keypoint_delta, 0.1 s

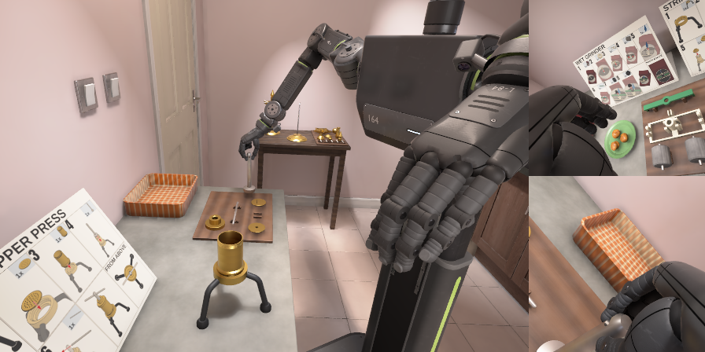R -43 416 1133, 0 100 0, -98 0 -18, 10, tips 13 28 104, 20 51 105, 5 50 105, -8 34 48, -18 34 44. L 138 135 215, 0 100 0, 91 0 42, 81, tips 13 10 103, 18 -89 104, 3 -90 105, -11 -90 102, -24 -88 86. Base. Camera 599, 2 40 92, 100 -4 0

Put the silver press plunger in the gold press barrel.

R499462459489499501512499497t502517494i498491497m500493496r500500500l500500500 L501500500 B500500500
